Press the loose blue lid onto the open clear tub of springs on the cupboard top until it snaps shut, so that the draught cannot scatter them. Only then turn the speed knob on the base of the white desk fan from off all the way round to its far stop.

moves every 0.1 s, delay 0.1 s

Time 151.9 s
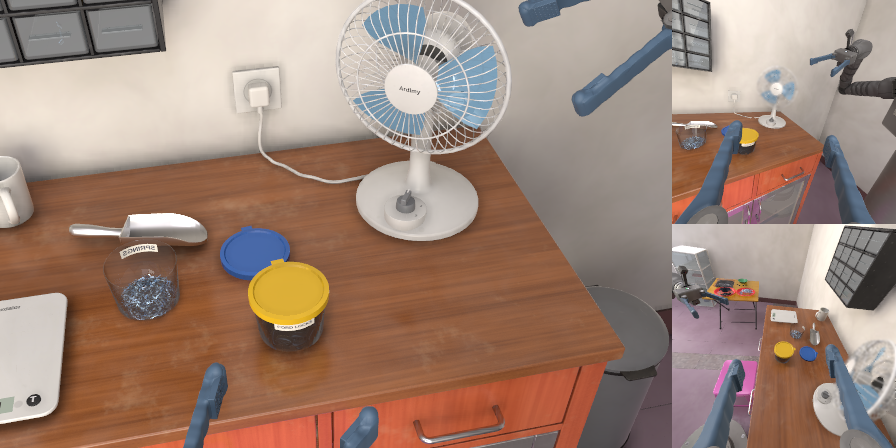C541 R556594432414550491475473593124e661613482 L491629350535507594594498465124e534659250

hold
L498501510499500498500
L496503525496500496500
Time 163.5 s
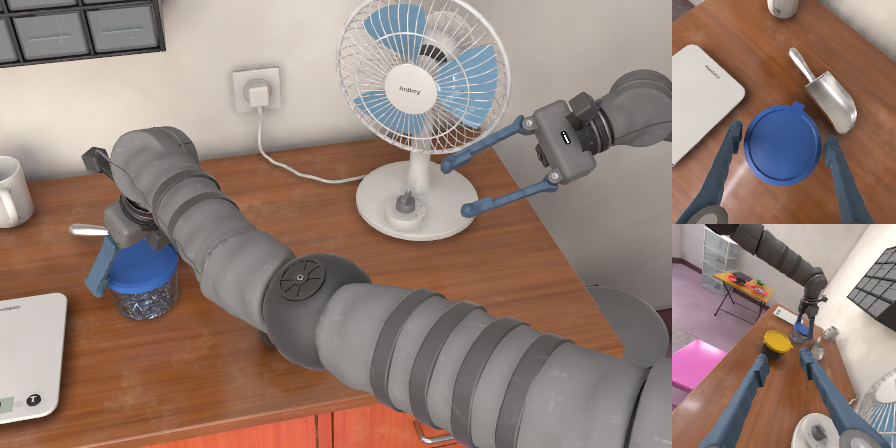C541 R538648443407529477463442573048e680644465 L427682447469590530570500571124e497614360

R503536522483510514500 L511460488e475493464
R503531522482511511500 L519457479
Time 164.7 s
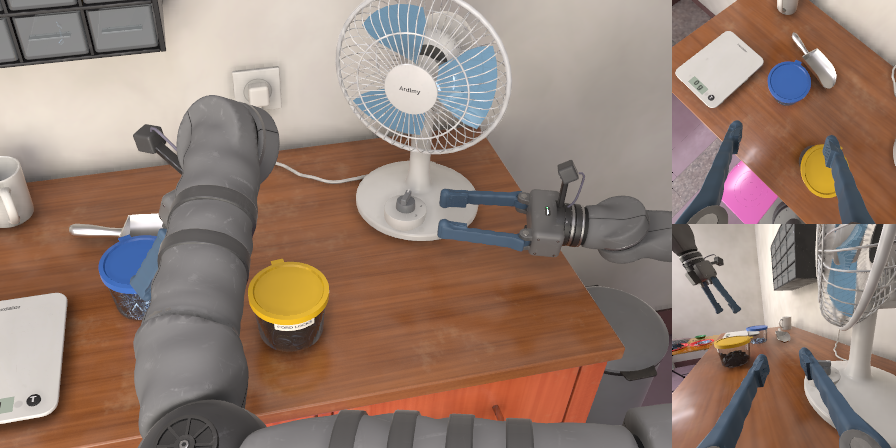C541 R539675467401499517517491598048e684670436 L453657421468590531570500571124e479609318

R493520541491522494500
R493519537494519493500
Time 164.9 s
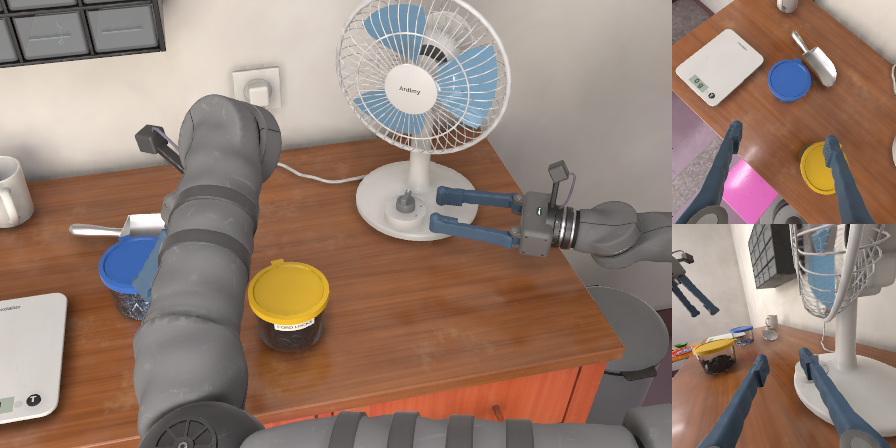C541 R537678473404502529529497596048e682666443 L454657420469590530570500571124e479608318

R494513527497513494500
R496508515
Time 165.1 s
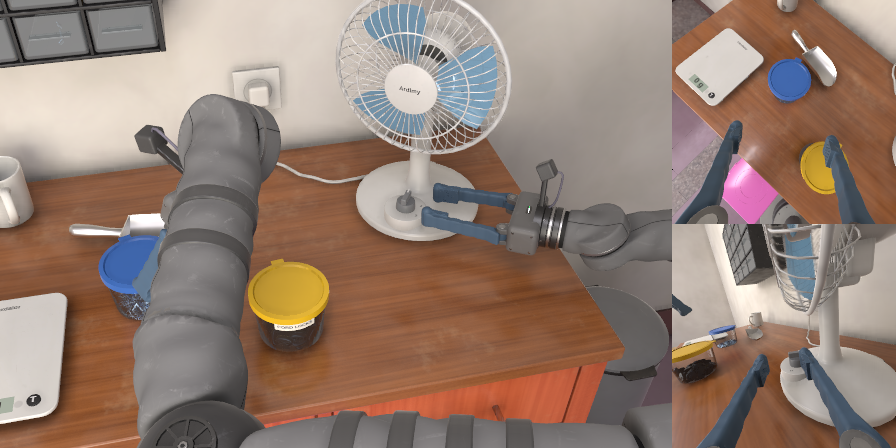C541 R536681480408507540540500592048e678665446 L454657420469590530570500571124e479608318

R498503506499503498500
hold
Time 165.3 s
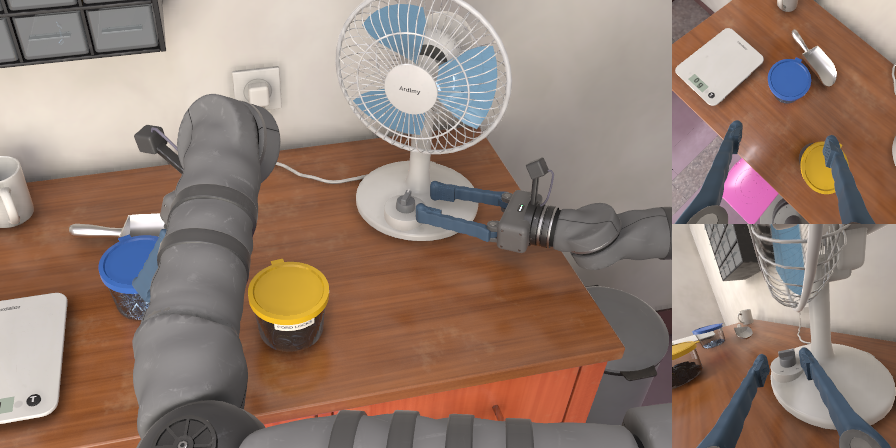C541 R535683483411510544545500590048e676665448 L454657420469590530570500571124e479608318

hold
hold
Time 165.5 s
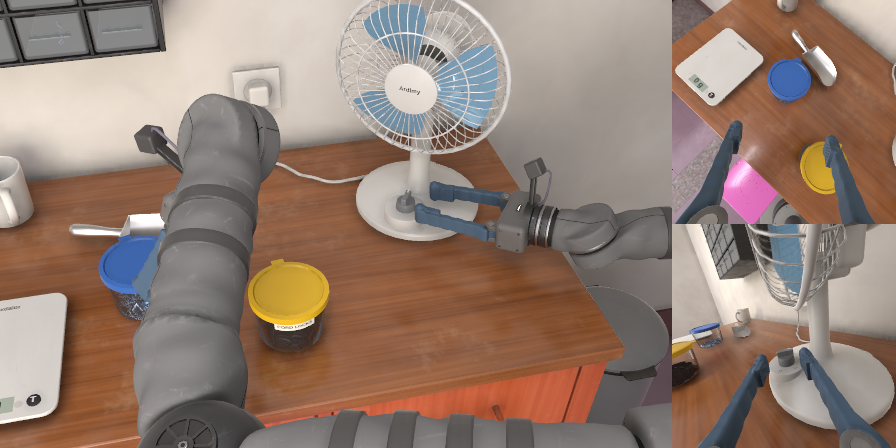C541 R535683484411511545545500589048e675665448 L454657420469590530570500571124e479608318

R492501505
R483503509
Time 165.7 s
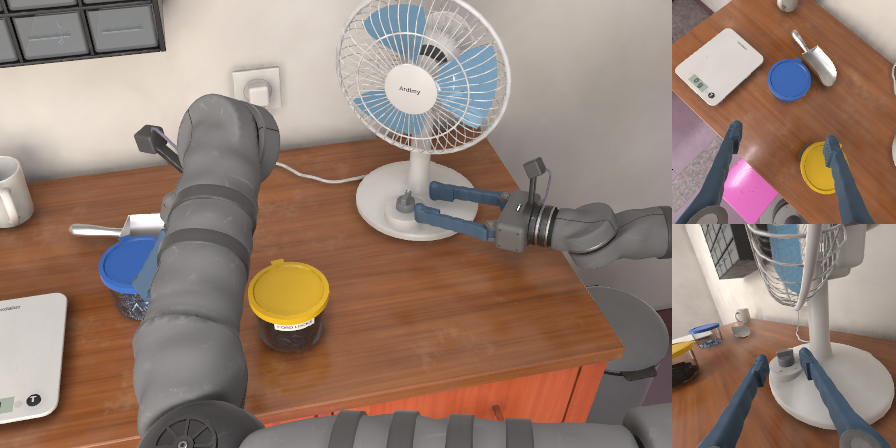C541 R535683484411511545545500589048e675664448 L454657420469590530570500571124e479608318

R475504513
R473505514
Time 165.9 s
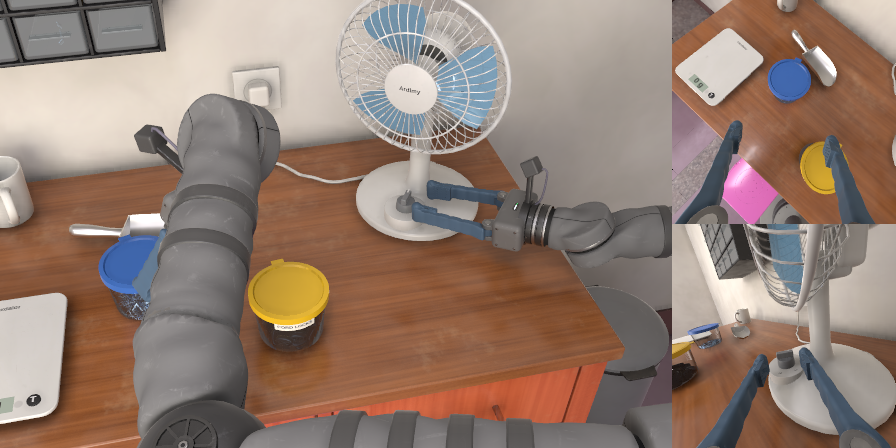C541 R533683485411511545545500589048e673665449 L454657420469590530570500571124e479608318

R477504512
R482503509
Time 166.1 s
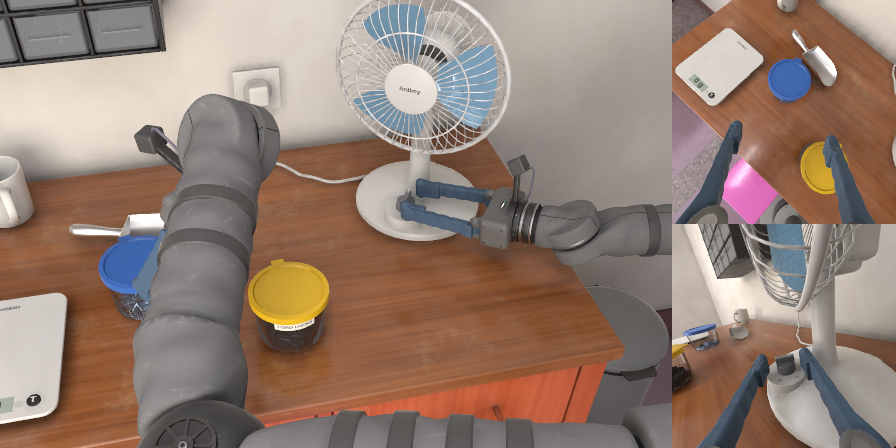C541 R529684487411510545545500589048e669666449 L454657420469590530570500571124e479608318

R490502505
R495500503
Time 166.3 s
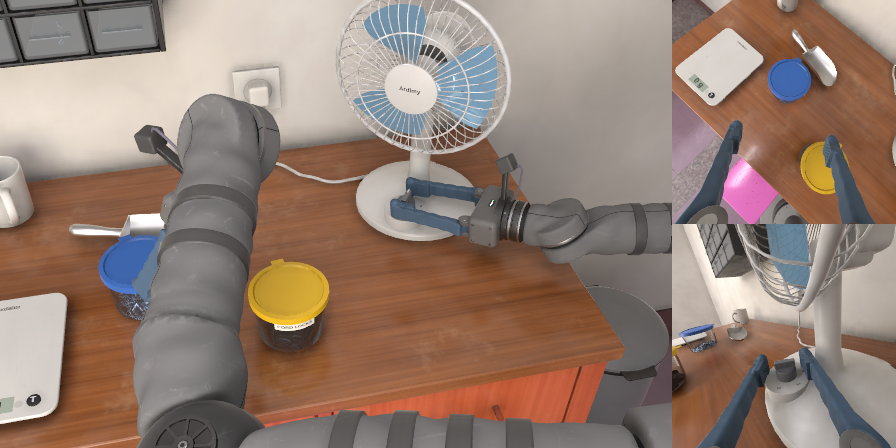C541 R525685489411511545545500589048e665666449 L454657420469590530570500571124e479608318

hold
R500500500500500500471
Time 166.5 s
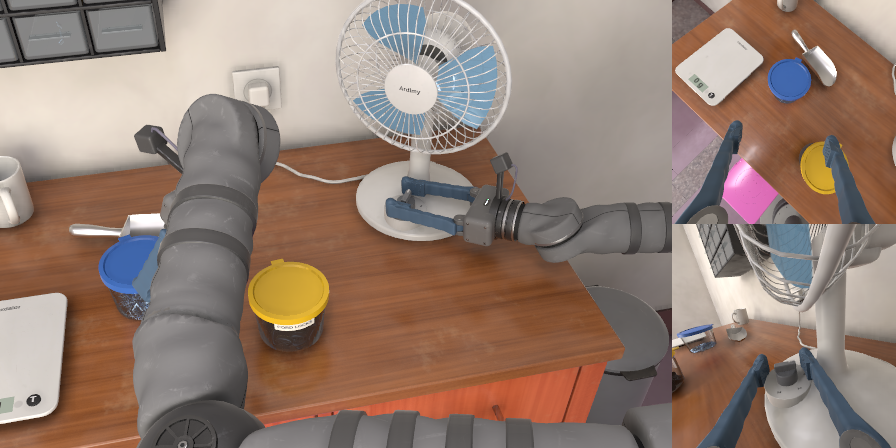C541 R524685489411511545545500589048e664666450 L454657420469590530570500571124e479608318

hold
hold
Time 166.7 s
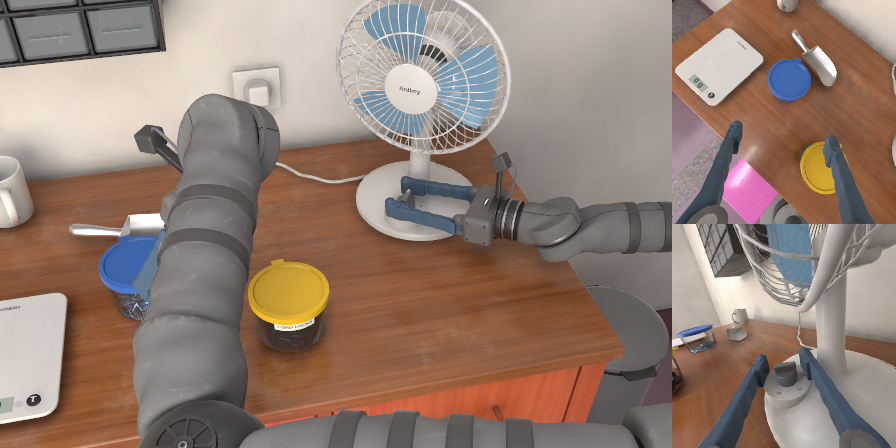C541 R524685489411511545545500589048e664666450 L454657420469590530570500571124e479608318

R500500500
hold
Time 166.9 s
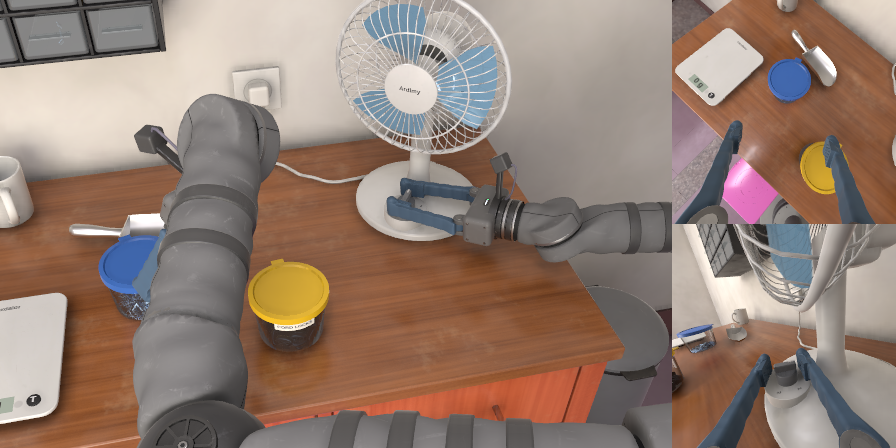C541 R524685489411511545545500589027e664666450 L454657420469590530570500571124e479608318

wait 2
R499500499500500500493e500497504
R499500499500500500504e499491511
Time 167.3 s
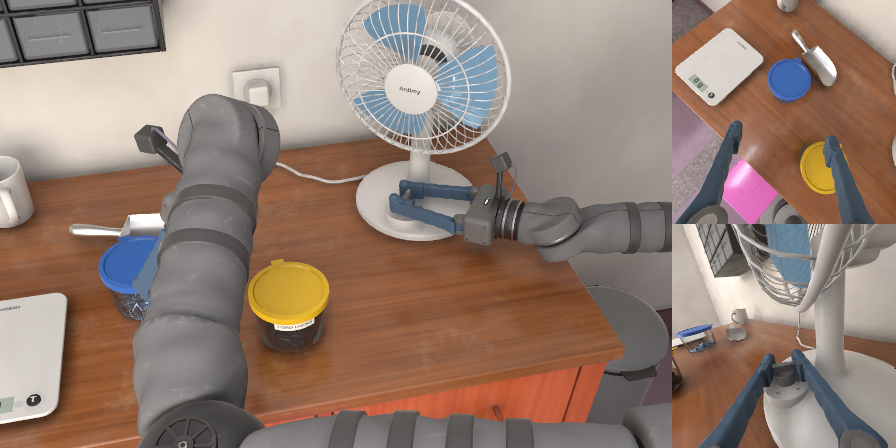C541 R524685490411511545546500589024e664666450 L454657420469590530570500571124e479608318

Re499485517
Re498482521
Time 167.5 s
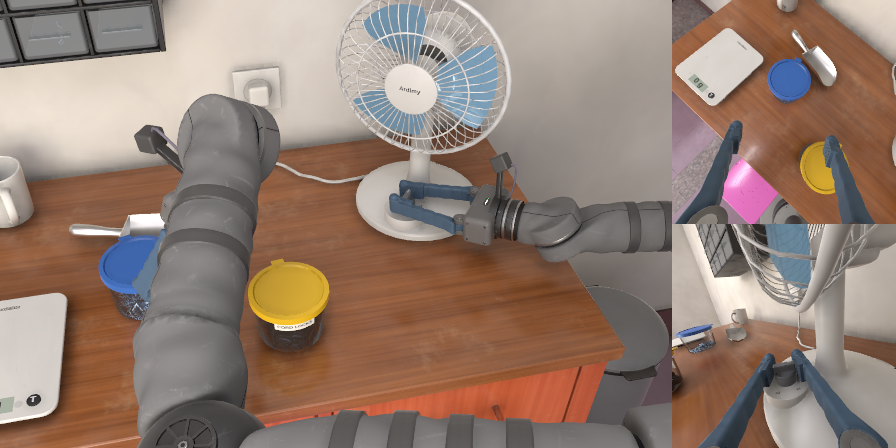C541 R524685490412511545546500589024e664665451 L454657420469590530570500571124e479608318

R500500500500505500500e493489513
R500500501500513500500
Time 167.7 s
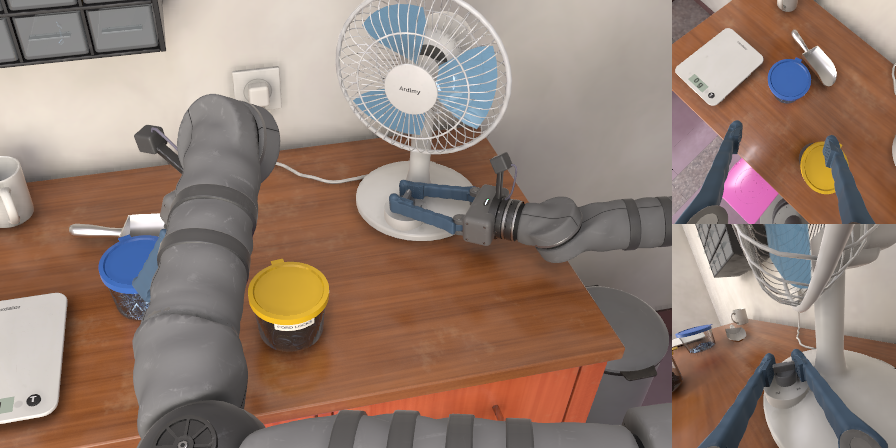C541 R524685490412510546546500589024e663662454 L454657420469590530570500571124e479608318

R501500502500520500500
R501500502500524500500
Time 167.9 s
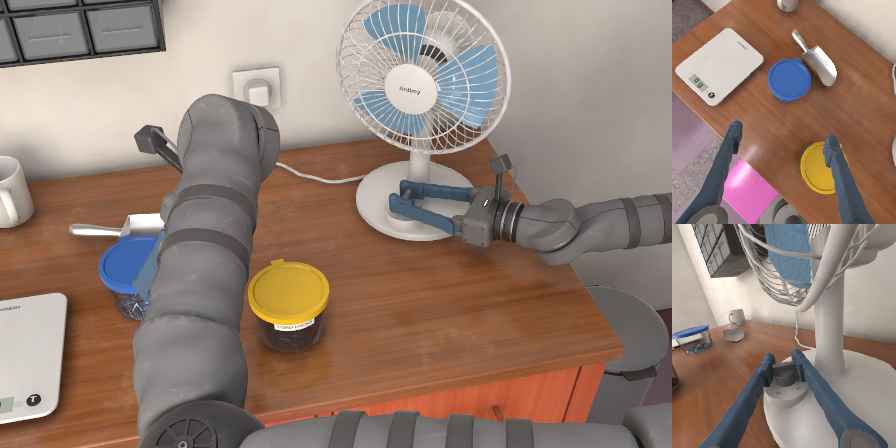C541 R524685490414510550550500587024e662661455 L454657420469590530570500571124e479608318

R502500502499525500500
R503500501499525500500
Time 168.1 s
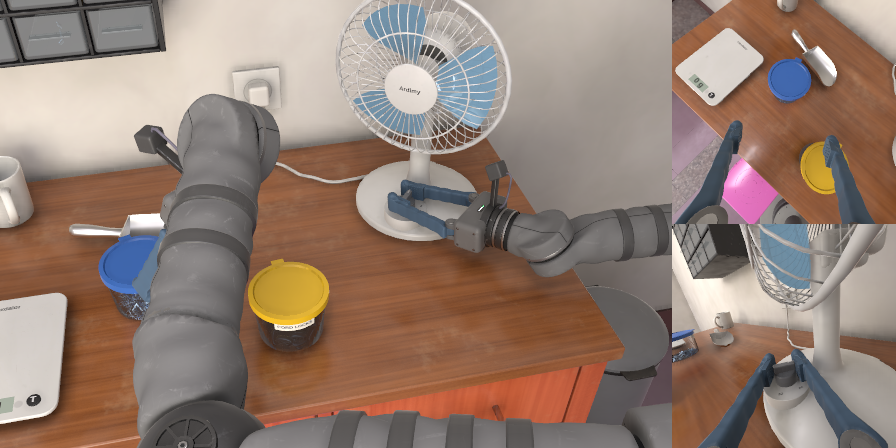C541 R524685490421510560561500579024e658665451 L454657420469590530570500571124e479608318

R503500501499525500500
R503500501500526501500
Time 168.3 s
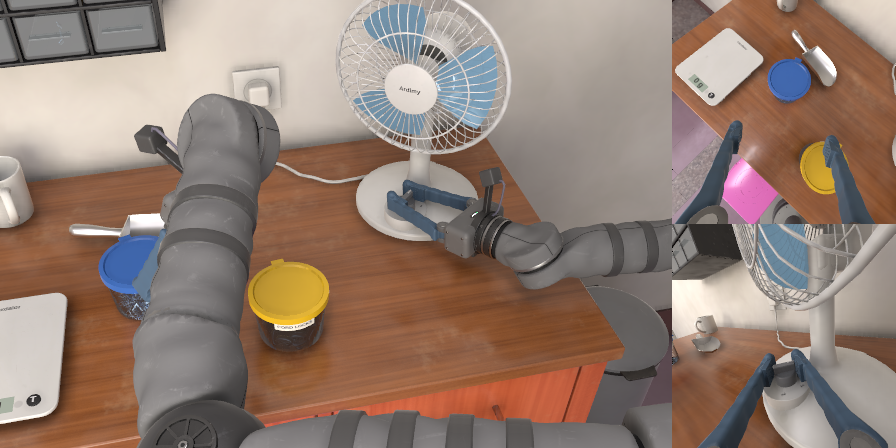C541 R525685491430511571571500570024e653670445 L454657420469590530570500571124e479608318

R503500501500526501500
R503500500500526501500
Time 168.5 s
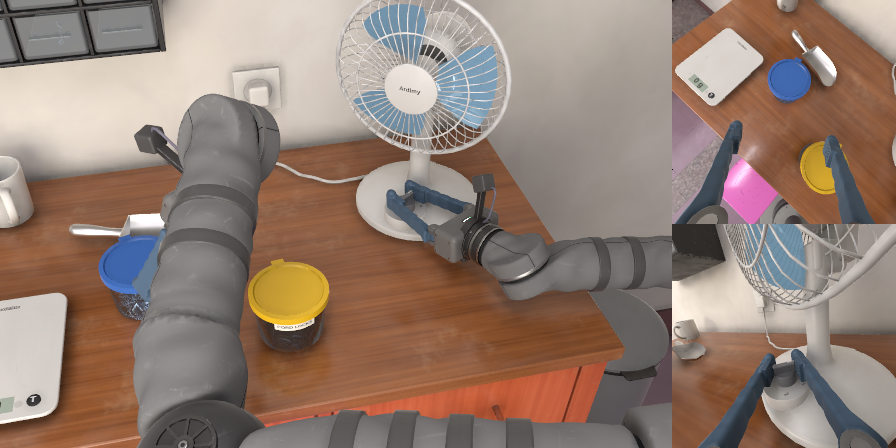C541 R525685491441510580581500559024e647674439 L454657420469590530570500571124e479608318

R503500500499525500500
R503500500499525500500
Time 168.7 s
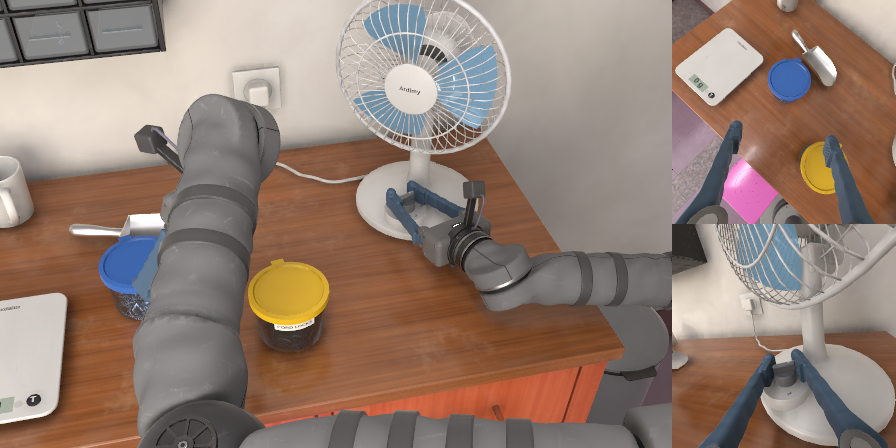C541 R526685492453510588588500547024e639677432 L454657420469590530570500571124e479608318

R503500500499525500500
R503500500500525500500
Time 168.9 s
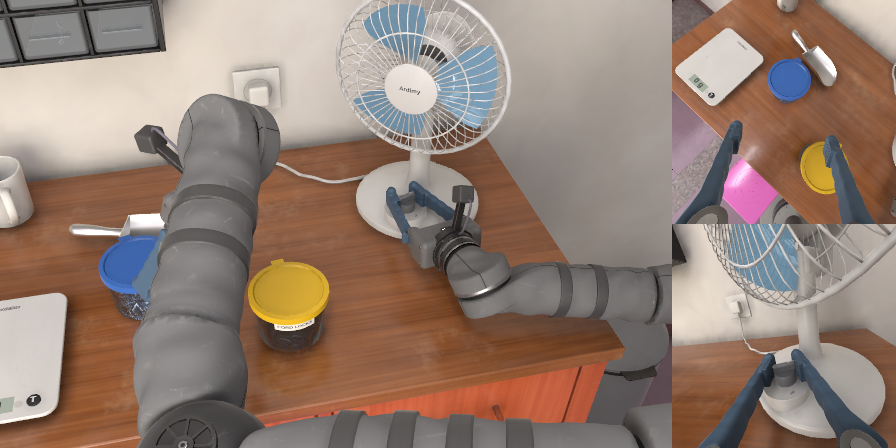C541 R526685492466510594594500534024e632678425 L454657420469590530570500571124e479608318

R503500499500524500500e448487475
R502500499499521501500e452484482
